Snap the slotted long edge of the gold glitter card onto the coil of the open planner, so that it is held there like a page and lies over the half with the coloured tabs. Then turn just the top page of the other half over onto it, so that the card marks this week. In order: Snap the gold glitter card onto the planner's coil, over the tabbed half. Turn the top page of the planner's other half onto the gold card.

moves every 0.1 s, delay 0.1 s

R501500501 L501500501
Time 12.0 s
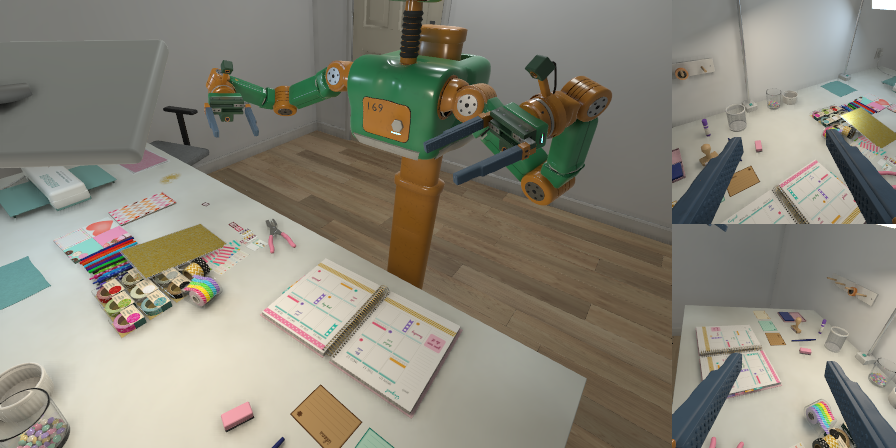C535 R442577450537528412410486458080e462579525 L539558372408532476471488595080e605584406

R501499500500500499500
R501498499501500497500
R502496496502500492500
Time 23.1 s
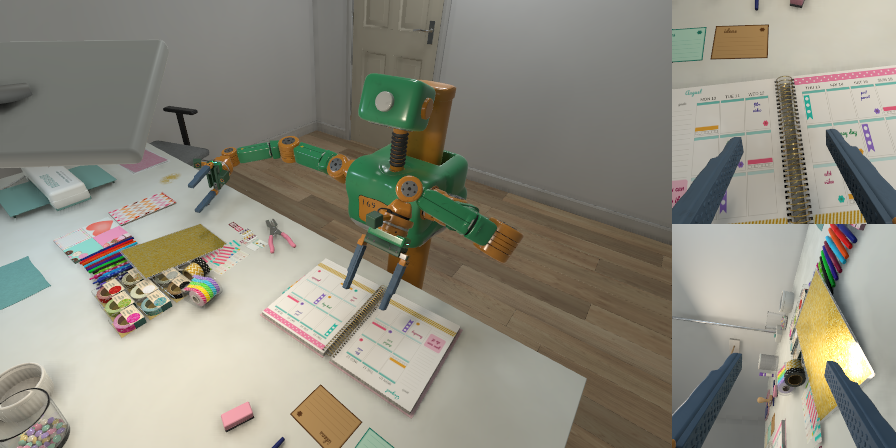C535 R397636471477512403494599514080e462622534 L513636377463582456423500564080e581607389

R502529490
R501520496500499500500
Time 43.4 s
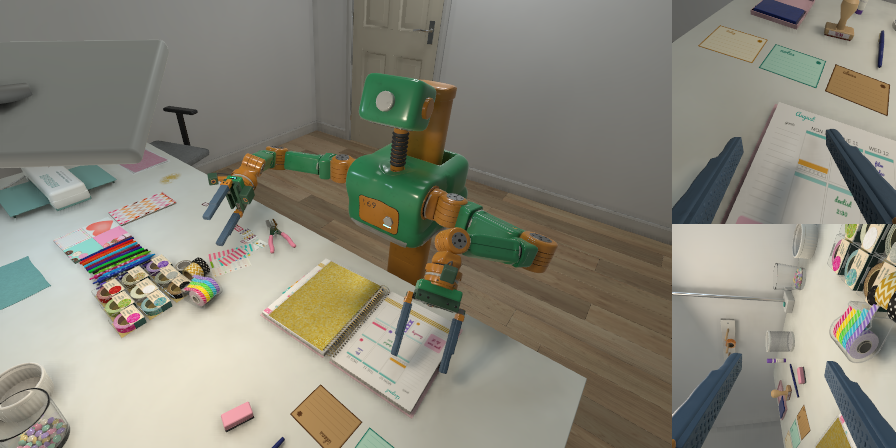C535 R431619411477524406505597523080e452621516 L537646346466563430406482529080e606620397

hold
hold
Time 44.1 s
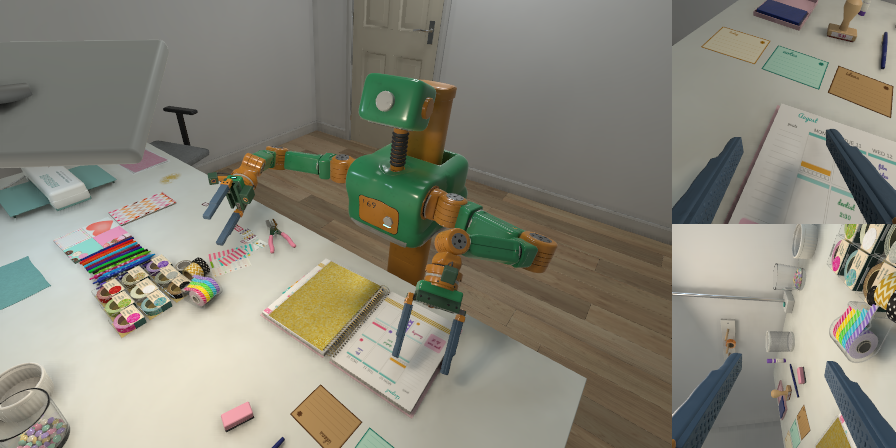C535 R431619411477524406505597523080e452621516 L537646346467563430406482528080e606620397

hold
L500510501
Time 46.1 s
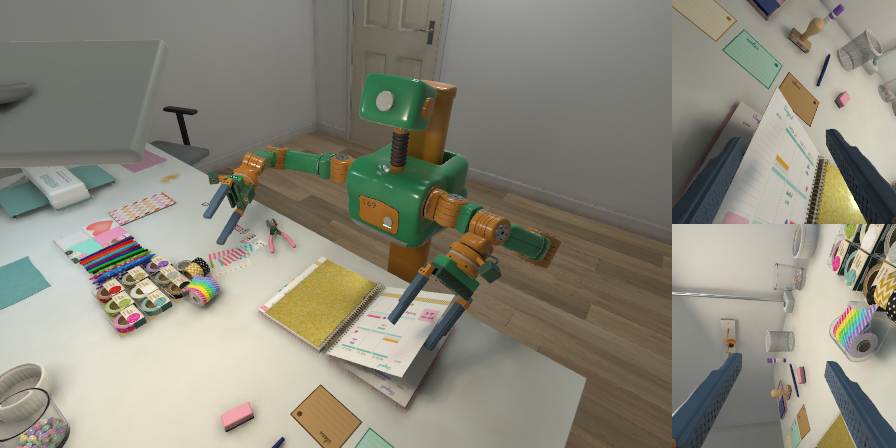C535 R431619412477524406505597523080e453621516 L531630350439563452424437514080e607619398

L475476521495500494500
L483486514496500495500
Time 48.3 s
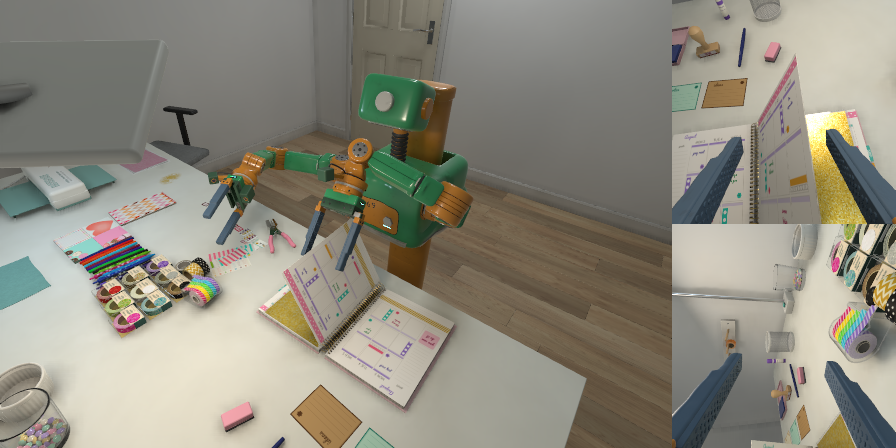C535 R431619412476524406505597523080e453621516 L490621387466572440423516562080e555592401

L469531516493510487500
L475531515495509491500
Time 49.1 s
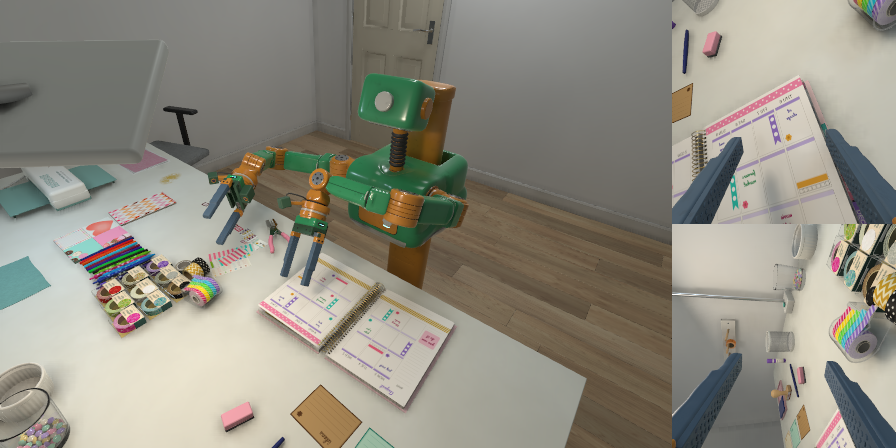C535 R431619412477524406505597523080e453621516 L475644398471572437440538571080e536601409

L493495508
L495478506
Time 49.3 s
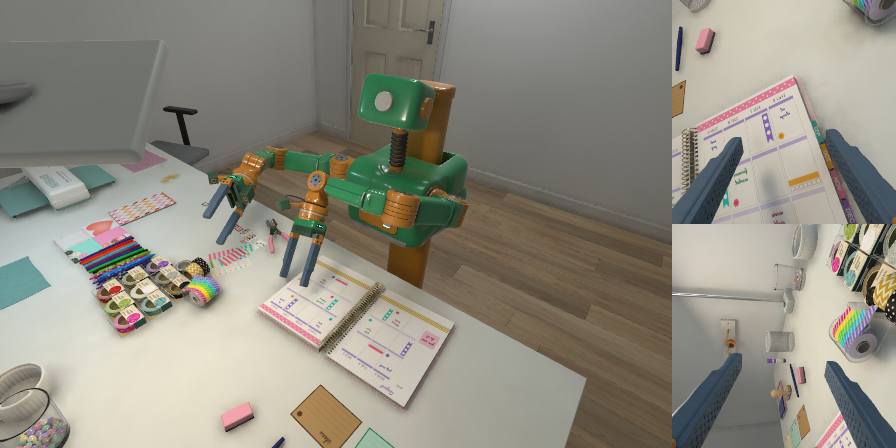C535 R431619412477524406505597523080e453621516 L474646400471572437440538571080e535601410

L499461503
L504452498
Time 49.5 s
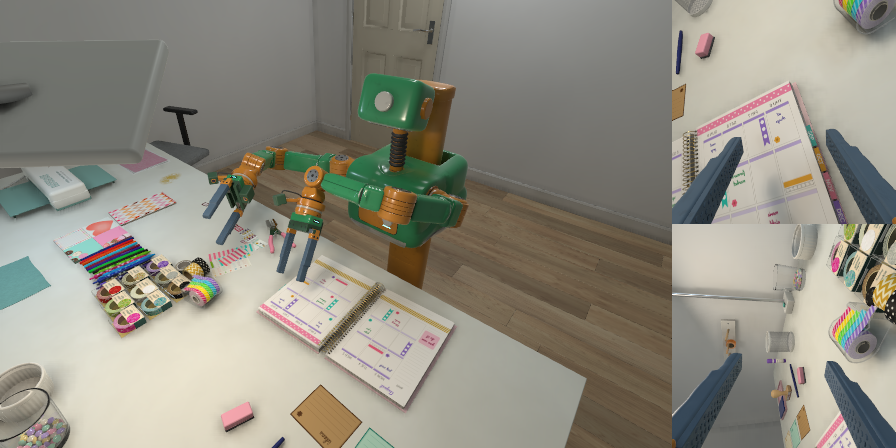C535 R431619412477524406505597523080e453621516 L472642402471572437440538571080e534600413

L507452496500501500500
L506470497
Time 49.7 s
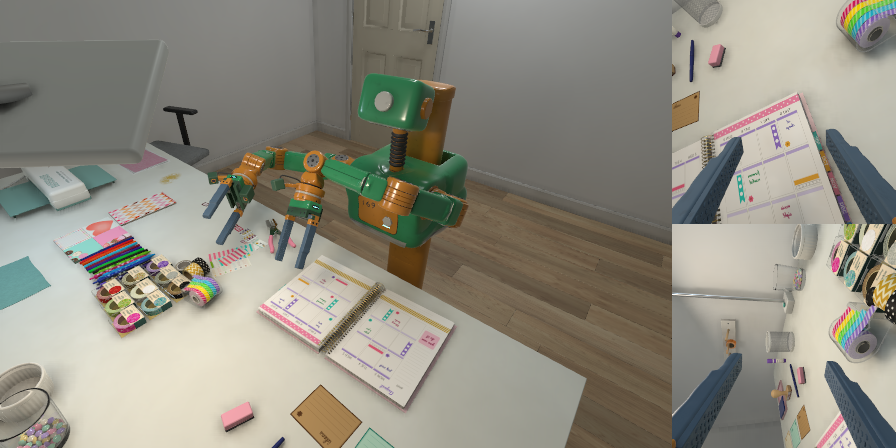C535 R431619412477524406505597523080e453621516 L473631401471572437440537571080e535596415

L503489498
hold
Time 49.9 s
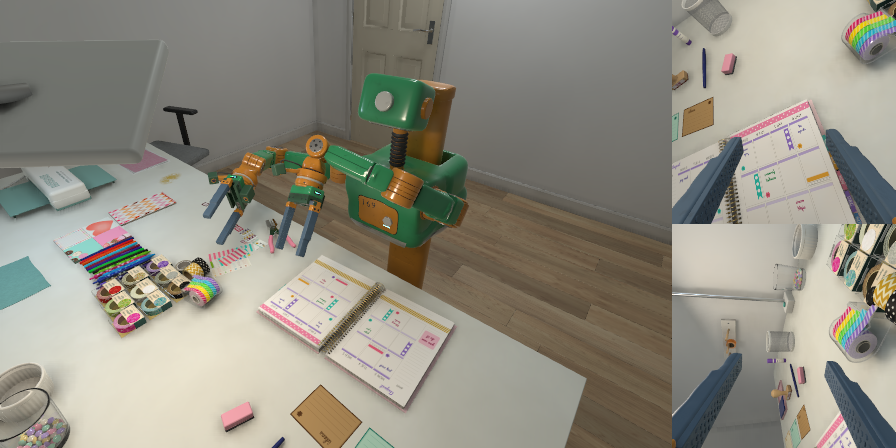C535 R431619412477524406505597523080e453621516 L474624401471573438440537571080e536593416

hold
L502500500500500501500
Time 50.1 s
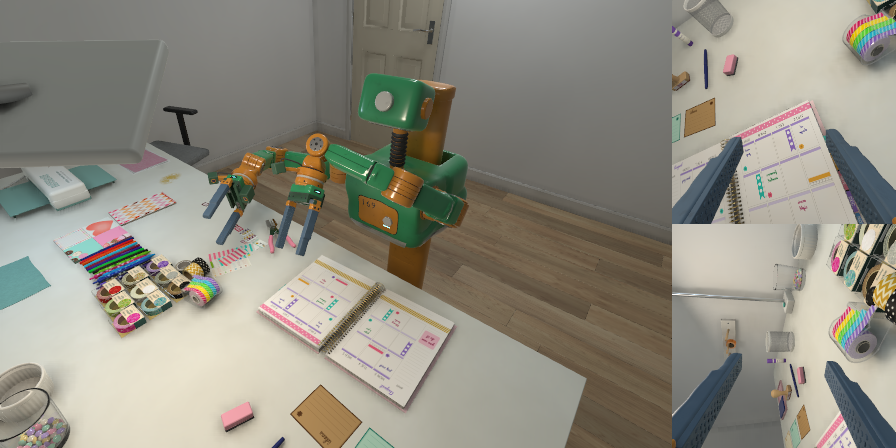C535 R431619412477524406505597523080e453621516 L474624400471573437441538571080e536593416

hold
hold
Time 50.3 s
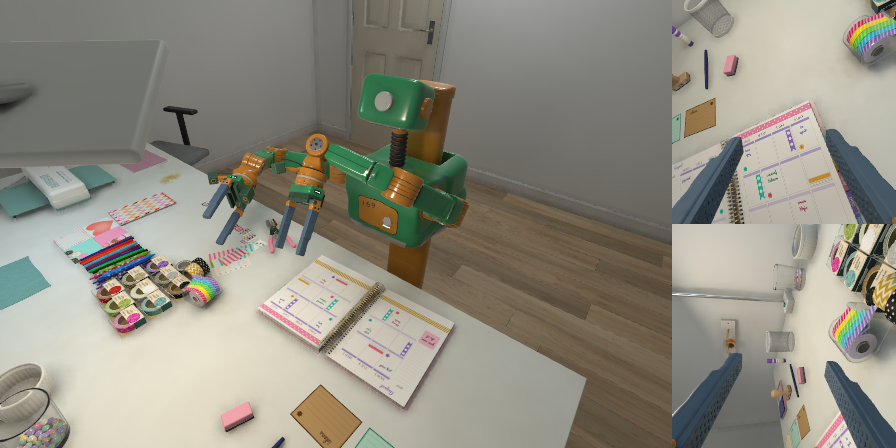C535 R431619412477524406505597523080e453621516 L474624400471572437440537571080e537593416

hold
hold
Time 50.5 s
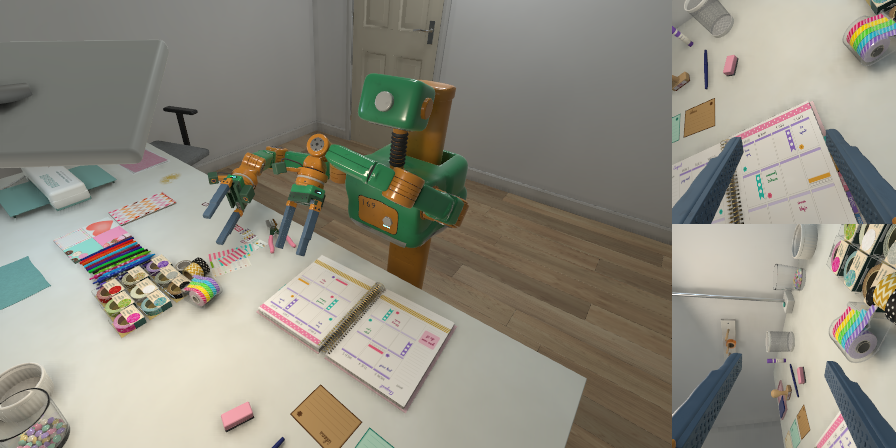C535 R431619412477524406505597523080e453621516 L474624400471572438440537571080e537593416

hold
hold
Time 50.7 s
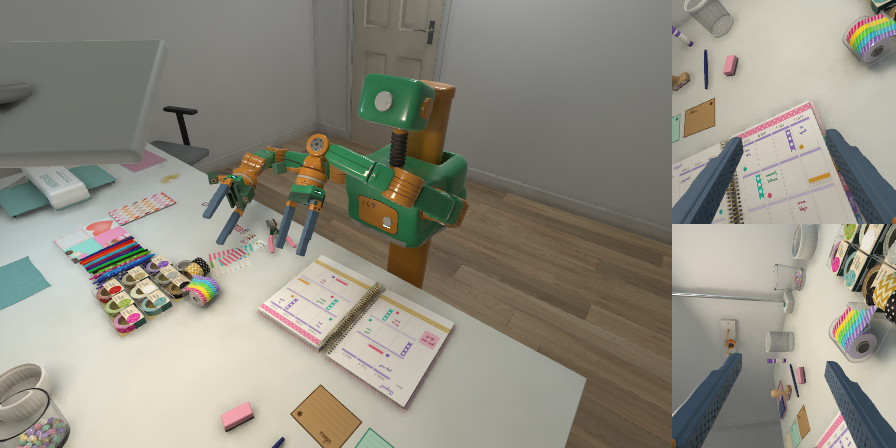C535 R431619412477524406505597523080e453621516 L474624400471572438440537571080e537593416

hold
hold
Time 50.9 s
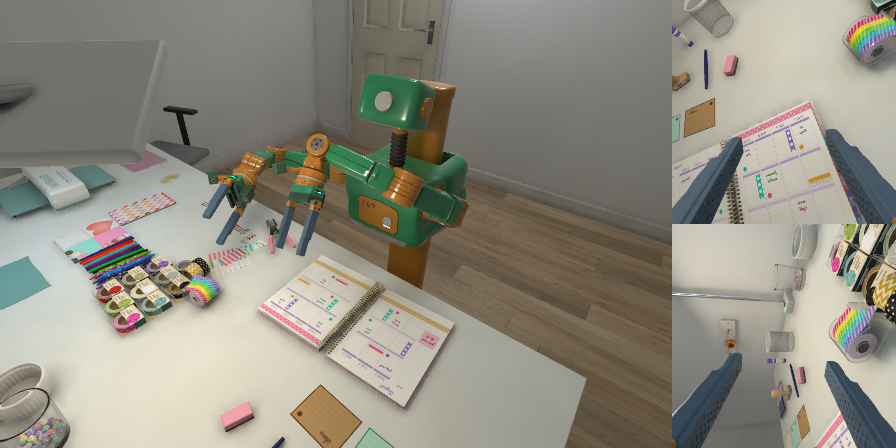C535 R431619412477524406505597523080e453621516 L474624400471572438440537571080e537593416

hold
hold
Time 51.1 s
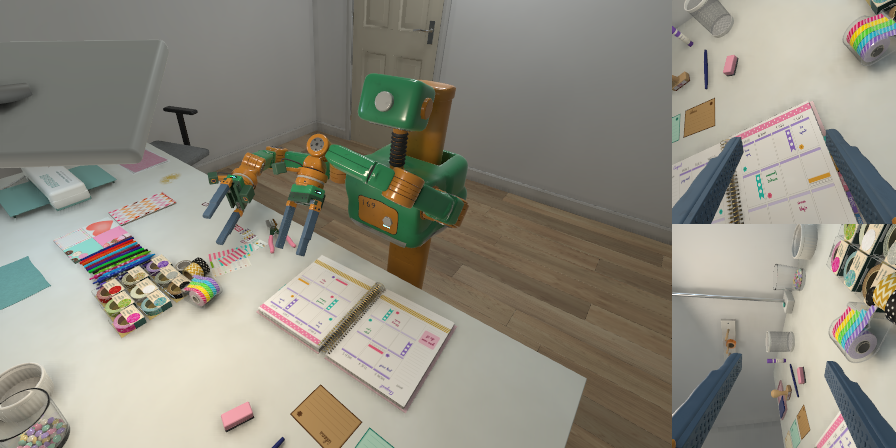C535 R431619412477524406505597523080e453621516 L474624400471572438440537571080e537593416

done
